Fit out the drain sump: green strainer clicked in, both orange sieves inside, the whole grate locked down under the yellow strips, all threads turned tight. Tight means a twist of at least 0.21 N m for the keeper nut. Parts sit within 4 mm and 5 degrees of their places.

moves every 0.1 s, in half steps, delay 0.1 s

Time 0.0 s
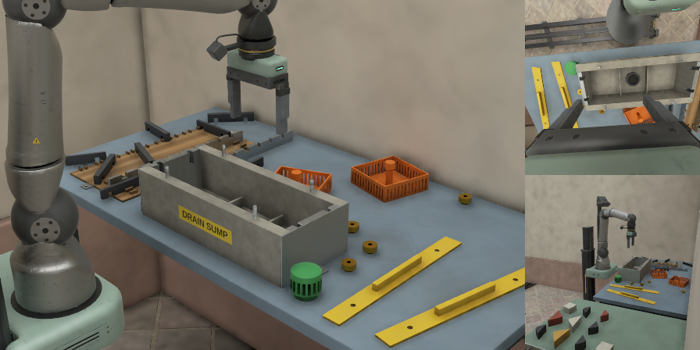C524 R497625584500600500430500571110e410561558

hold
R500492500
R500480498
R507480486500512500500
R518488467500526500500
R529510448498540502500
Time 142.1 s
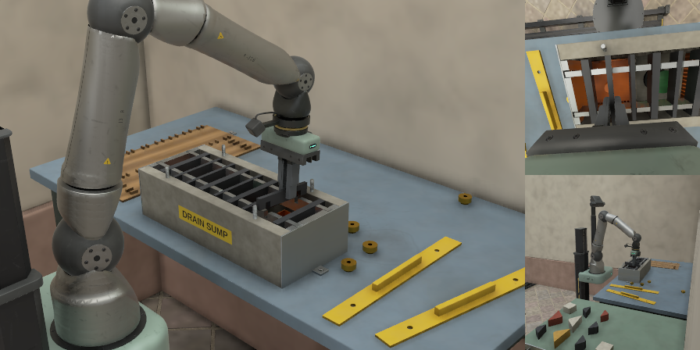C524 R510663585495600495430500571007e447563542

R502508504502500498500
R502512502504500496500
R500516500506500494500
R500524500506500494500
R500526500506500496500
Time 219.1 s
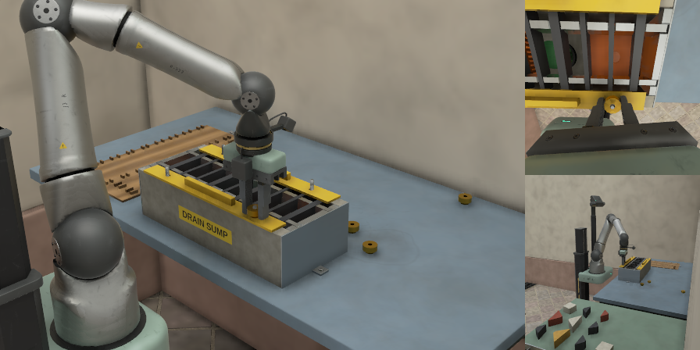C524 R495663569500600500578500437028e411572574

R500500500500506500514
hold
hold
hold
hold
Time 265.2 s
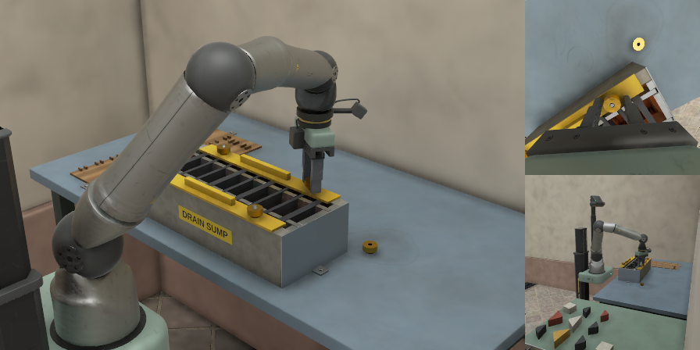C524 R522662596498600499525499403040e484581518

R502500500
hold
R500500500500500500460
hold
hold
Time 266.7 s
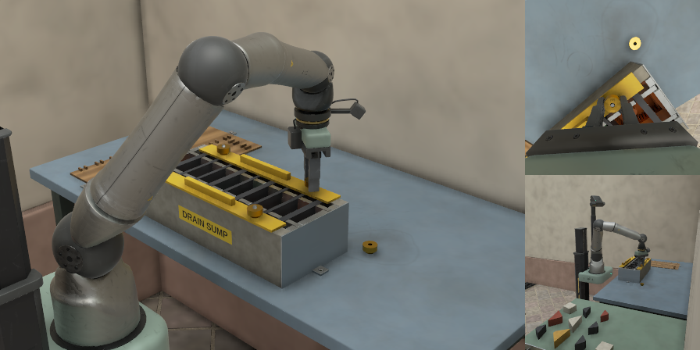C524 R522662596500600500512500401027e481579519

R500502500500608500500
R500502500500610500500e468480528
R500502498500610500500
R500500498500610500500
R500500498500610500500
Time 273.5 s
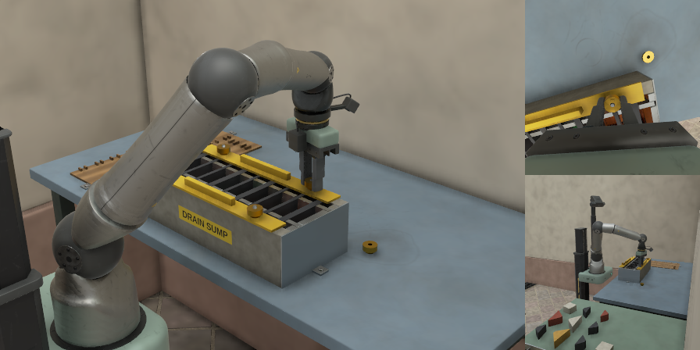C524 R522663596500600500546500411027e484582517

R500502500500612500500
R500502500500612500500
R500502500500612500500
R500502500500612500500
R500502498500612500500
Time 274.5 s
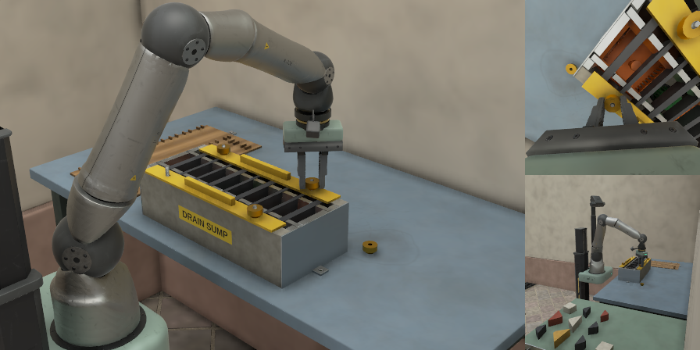C524 R522663596500600500400500507027e467570533

R498502498500612500500e487494515
R498502498500612500500
R498502498500612500500
R498502498500612500500
R498502498500612500500
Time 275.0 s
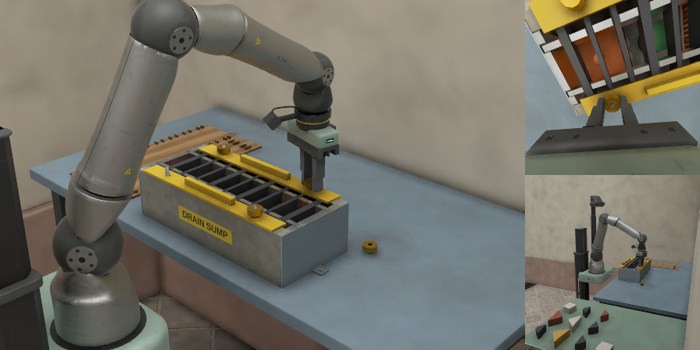C524 R522663596500600500458500591027e463568538

R498502500500612500500
R498502500500612500500
R498502500500610500500e492500506
R498502500500612500500
R498502500500610500500
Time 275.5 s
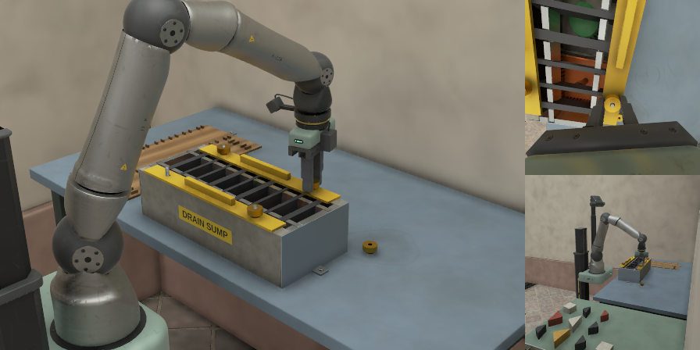C524 R522663596500600500559500581027e460567542

R498502500500602500500
R498502500500584500500
R498502500500566500500
R498502500500542500500
R498502500500520500510
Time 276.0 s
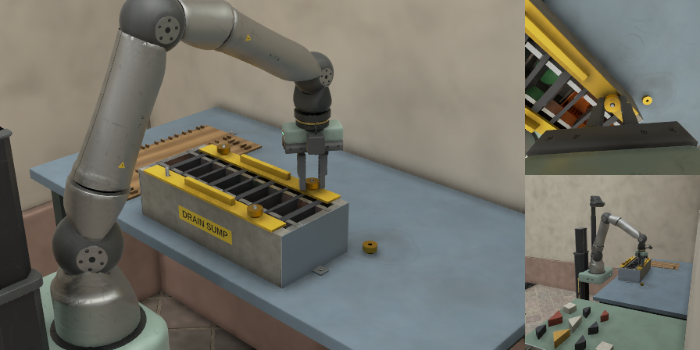C524 R522663596500600500600500507027e458567544

hold
R500500500
hold
R500500500500496500500
R500500500500482500500
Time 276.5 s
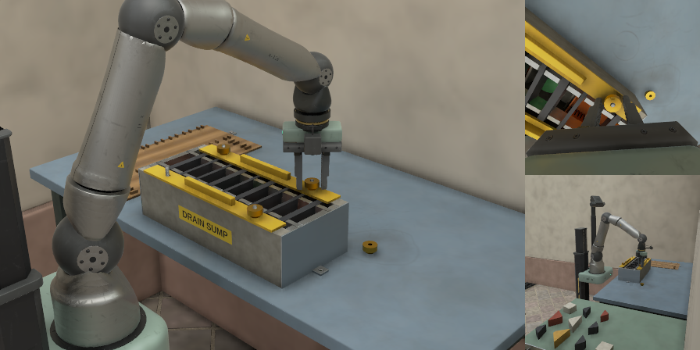C524 R522663595500600500600500498037e457567545

R500500500500462500500
R500500500500430500500
R500500500500402500500e511500485
R500500500500390500500
R502500500500386500500
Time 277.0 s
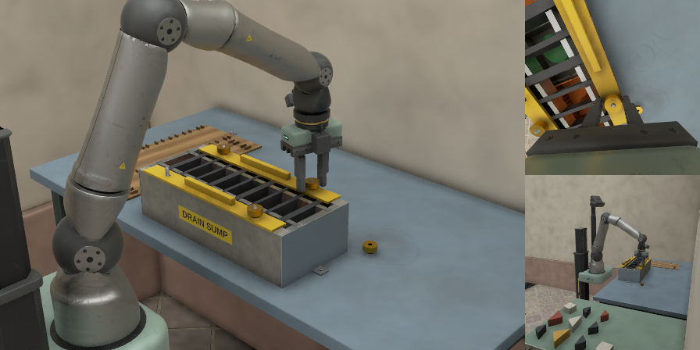C524 R522663596500600500583500556037e458567543

R500500500500386500500
R500500500500386500500
R500500500500386500500
R500502500500386500500e515506483
R500502500500388500500
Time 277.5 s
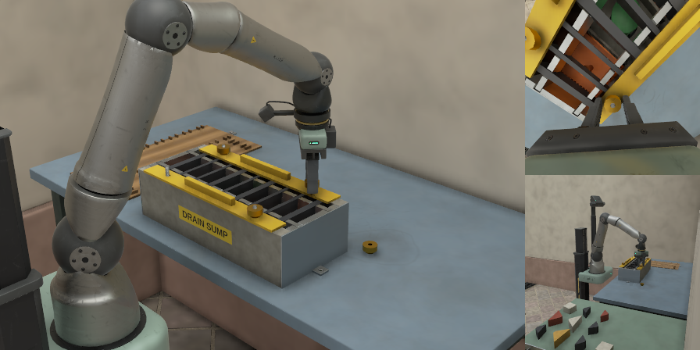C524 R522663596501600500489500599037e461567540

R500500500500388500500
R498498500500386500500
R500500500500386500500e519506481
R500502500498386500500
R502500500498386500500
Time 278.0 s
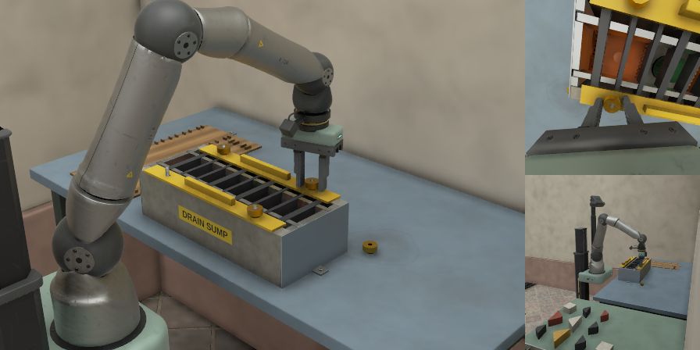C524 R522663596500600501407500537037e465569535

R500500500500386500500
R500500500500386500500e524512470
R498500500500386500500
R500500500500388500500
R500500500500390500500
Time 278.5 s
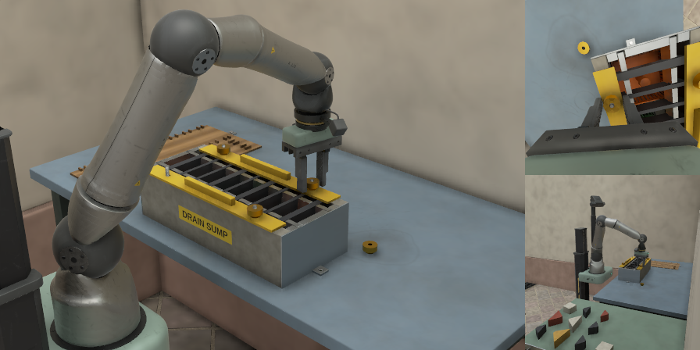C524 R522663596500600500424500435037e471572528

R500500500500394500500e534522468
R502500500500412500500
R502500500500434500500
R500500500500458500500
R500502498500480500463
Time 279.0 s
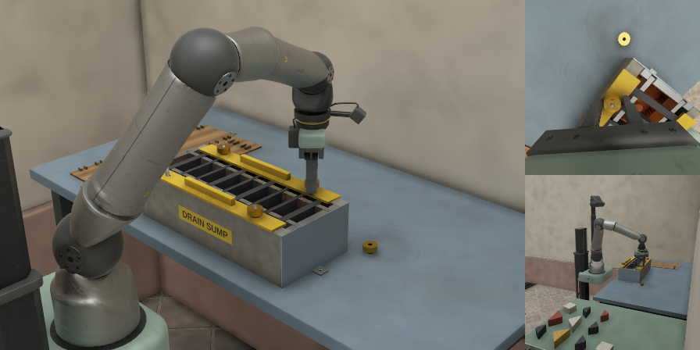C524 R522663596500600500495500400037e479577521

R498500500500492500500
hold
hold
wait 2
R498500498500520502500
R498500498500544502500
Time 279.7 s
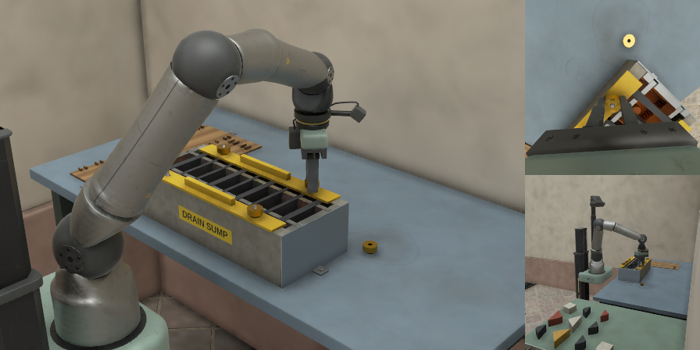C524 R522663596500600500502500400027e480577520

R498500498500574500500
R498500498500602500500
R498500498500614502500
R498500498500618502500e472482528
R498500498500620500500
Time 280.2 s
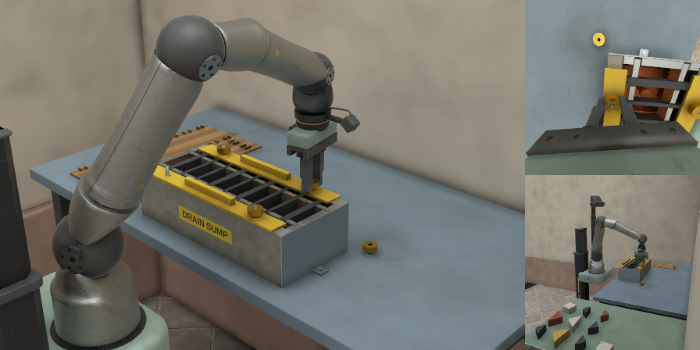C524 R522663596500600500434500425027e473572527

R498500498500618500500
R498500498500618500500
R498500498500618500500
R498500498500620500500e483494517
R498500498500620500500
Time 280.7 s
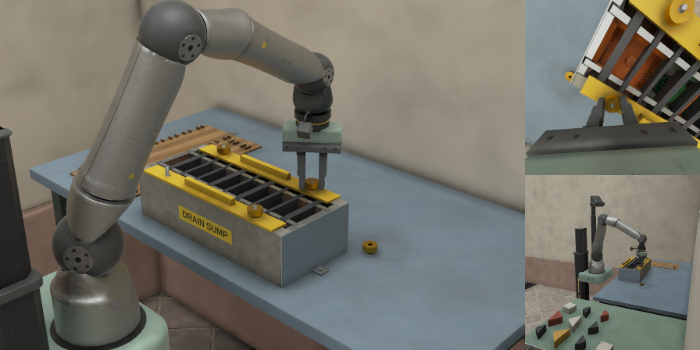C524 R522663596500600500403500525027e466569534

R500500498500618500500
R500500498500618500500
R500500498500618500500
R500500498500618500500
R500500498500618500500
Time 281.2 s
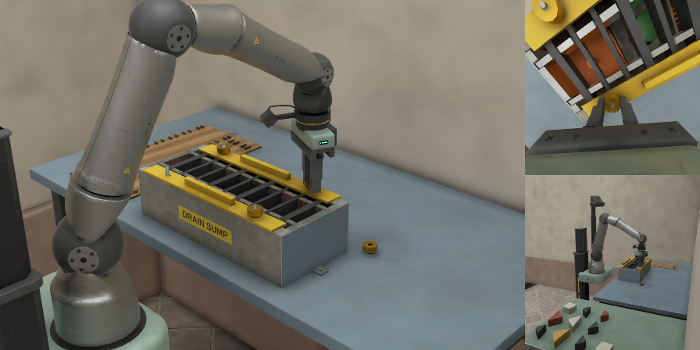C524 R522663596500600500478500598027e462568539

R500500498500618500500
R500500498500616500500e492498506
R500500498500612500500
R500500498500594500500
R500500498500572500500
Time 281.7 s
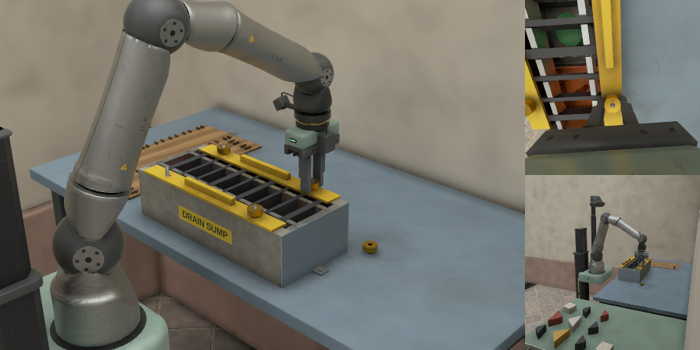C524 R522663596500600500576500565027e459567542

R500500498500546500500
R500500498500524500510
R500500498500510500500
hold
hold
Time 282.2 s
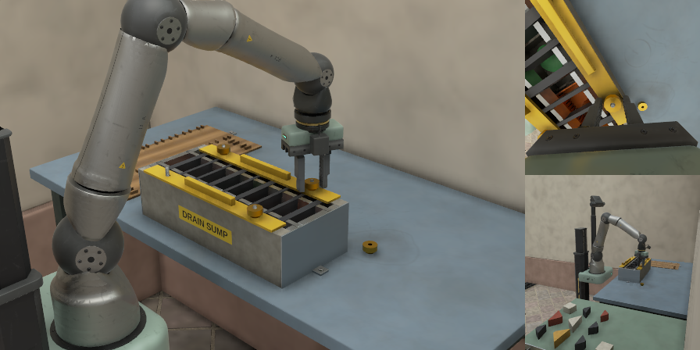C524 R522663595500600500595500533037e458567544

R500500500500498500500
R500500500500482500500
R500500500500462500500
R500500500500430500500
R500500502500402500500
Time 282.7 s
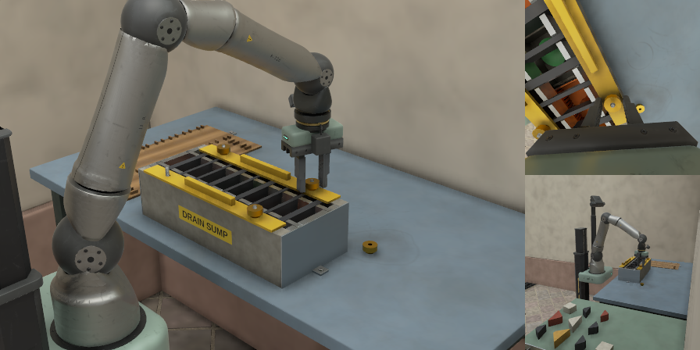C524 R522663595500600500589500546037e459567543

R500500500500390500500e511502483
R500500500500386500500
R500500500500386500500
R500500502500386500500
R500500500500386500500
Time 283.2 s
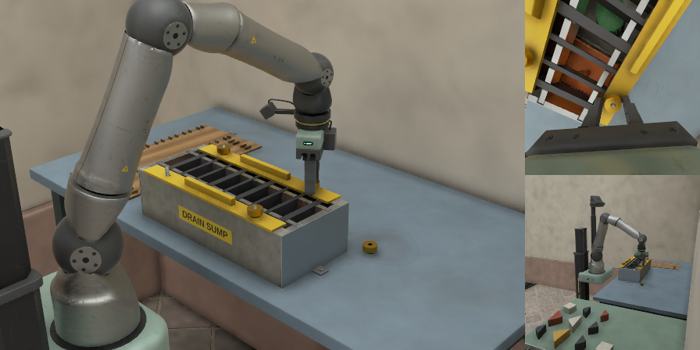C524 R522663596501600500508500600037e461567540

R500500498500386500500
R500500500500386500500e519506479
R500500500500386500500
R500500498500388500500
R498500500500386500500
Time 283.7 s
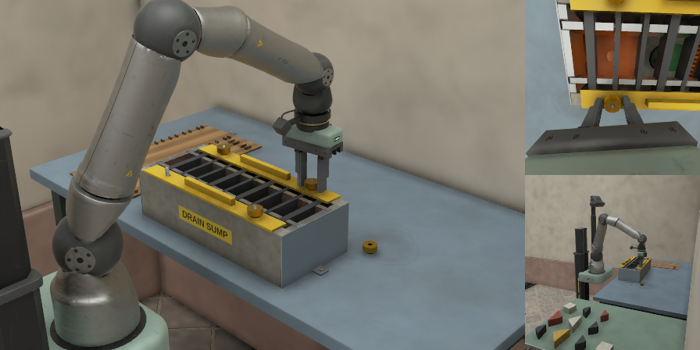C524 R522663595500600501416500554037e465569535

R500500500498386500500
R502502500498388500500e526514474
R500500500500386500500
R500500500500386500500
R500500502500386500500
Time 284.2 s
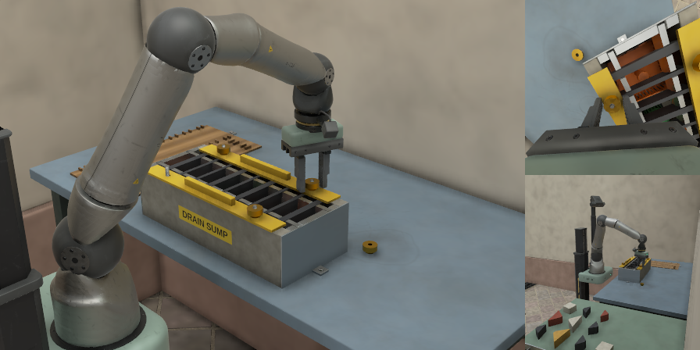C524 R522663595500600500413500451037e470571529

R502500500500386500500e536522466
R500500498500390500500
R500500500500396500500
R500502500500412500500
R500502500500432500500
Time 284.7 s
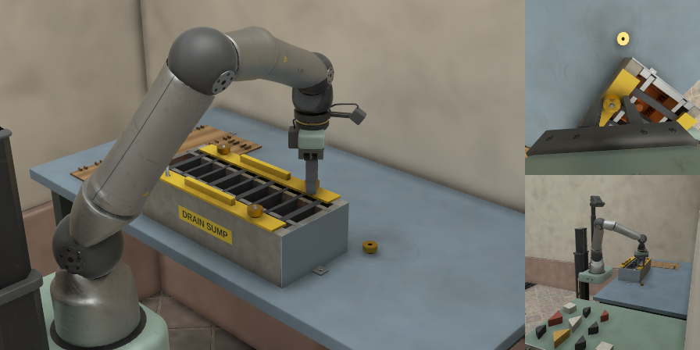C524 R522663596500600500499500400037e479577521

R498500500500458500500
R500500500500480500463
hold
hold
hold
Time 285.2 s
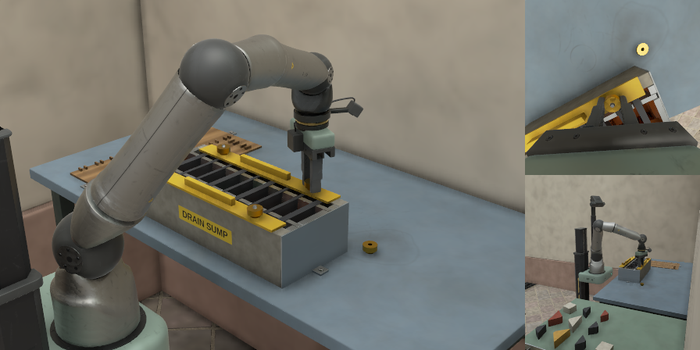C524 R522663596500600500535500406027e482580518

hold
hold
R500500500500518500500
R500500500500540500500
R500500500500570502500
R500500500500596502500e472478526
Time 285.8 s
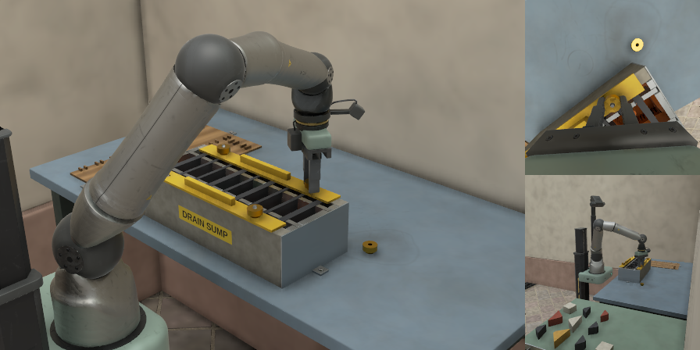C524 R522663596500600500514500401027e481578519

R502500498500610500500
R502500498500612500500
R500500498500612500500
R500500498500614500500
R500500498500614500500e477486523
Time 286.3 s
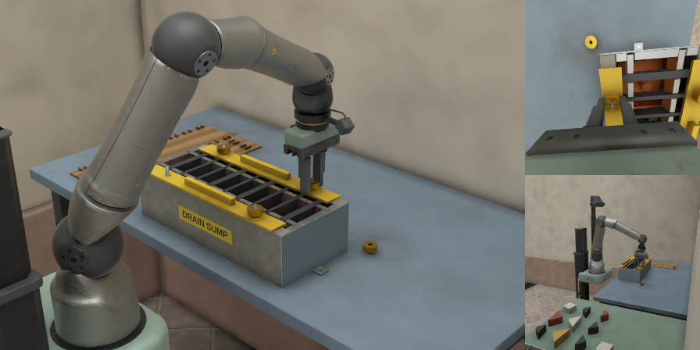C524 R522663596500600500422500437027e472572528

R500500498500612500500
R500500498500612500500
R500500498500612500500
R500500498500614500500
R500500498500612500500
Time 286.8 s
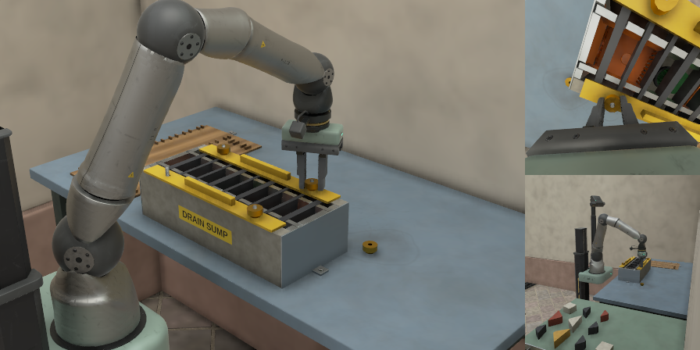C524 R522663596500600500408500539027e466569535

R498500498500612500500e487496513
R498500498500612500500
R498500498500614500500
R498500498500614500500
R498498498500612500500
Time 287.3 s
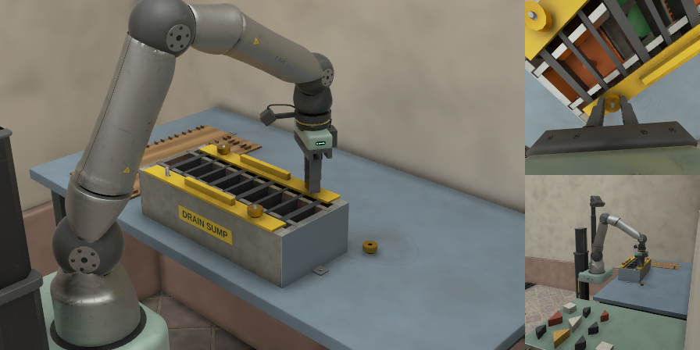C524 R523663596500600500490500600027e462568539

R498498498500612500500
R498498500500610500500
R498498500500602500500
R498498500500576500500
R498498500500548500500e500500498
